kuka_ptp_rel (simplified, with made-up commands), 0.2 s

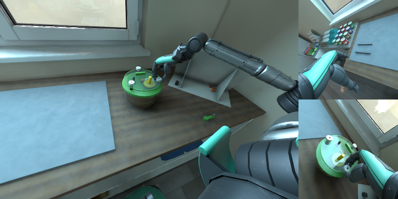R joints 123 94 -104 116 88 -59 6, 486 -372 156, 1 1 -100, 95 30 1, 17, tips 14 31 124, 24 64 125, 6 63 125, -9 40 63, -21 39 57. L joints 13 54 38 135 49 -115 37, 389 428 212, 0 0 -100, -86 -51 0, 96, tips 15 12 123, 21 -106 124, 4 -106 125, -13 -107 122, -28 -104 102. Torso joints 182. Base. Head -35 35. Camera 160 -50 449, 54 -47 -70, -56 -82 12

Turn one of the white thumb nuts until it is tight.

R: PTP_REL {A1 -1.95, A2 -1.75, A3 1.64, A4 5.88, A5 -16.92, A6 -7.63, A7 31.68}
R: GRIP(2.3)
R: SET_thumb({thumb_x 0.5, thumb_y 5.3, thumb_z -2.2})
R: SET_index({index_x -0.7, index_y -2.1, index_z -1.1})
R: SET_middle({middle_x -0.9, middle_y -2.2, middle_z -1.9})
R: SET_little({little_x 0.0, little_y 1.0, little_z -1.8})
